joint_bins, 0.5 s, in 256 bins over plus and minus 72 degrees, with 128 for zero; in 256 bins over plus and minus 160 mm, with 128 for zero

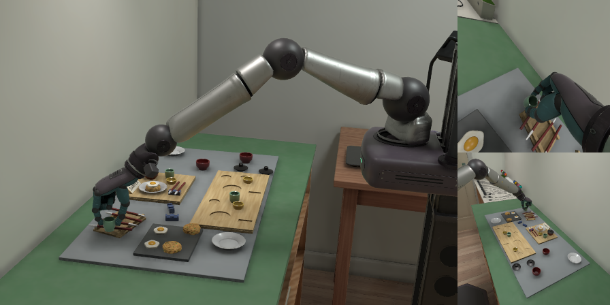R joints -24 72 2 51 -7 15 6, 748 329 60, 8 4 -100, 91 40 9, 14, tips 15 26 125, 15 65 126, 7 44 68, -10 40 60, -21 40 55. Torso joints 774. Base. Camera 211 1467 689, 20 -92 -34, -98 -22 3

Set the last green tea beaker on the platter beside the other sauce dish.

146 108 135 171 125 106 120 0 128 128 128 128 128 128 128 128 125 128 129 127 128 128 126 128 128 128 128
